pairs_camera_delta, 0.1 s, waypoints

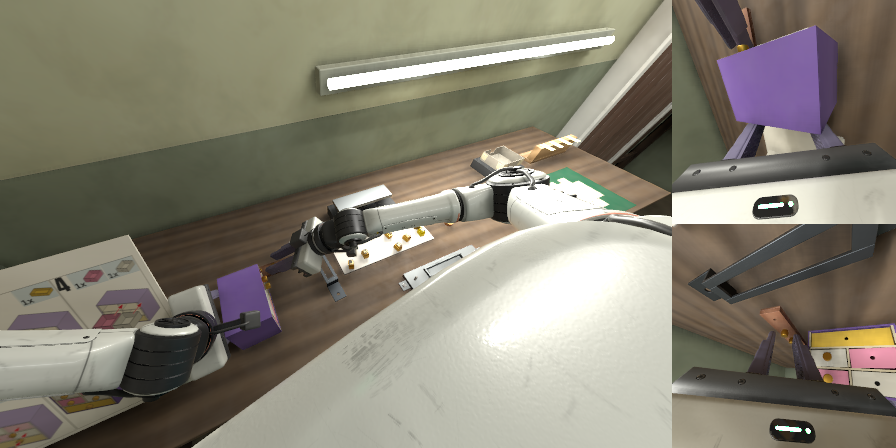R -163 102 595, -74 37 56, -10 76 -64, 32. L -249 195 497, -22 20 95, 36 93 -10, 70. Base. Camera 553, 0 -65 -76

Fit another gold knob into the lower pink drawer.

R: position x=+0 y=+3 z=+3 rotation rx=-0.1 ry=-0.2 rz=+0.5 grip=-32 | L: position x=+0 y=-1 z=+0 rotation rx=+0.5 ry=+0.3 rz=+0.4 | base forward=+0 left=+0 turn_left=+0.0
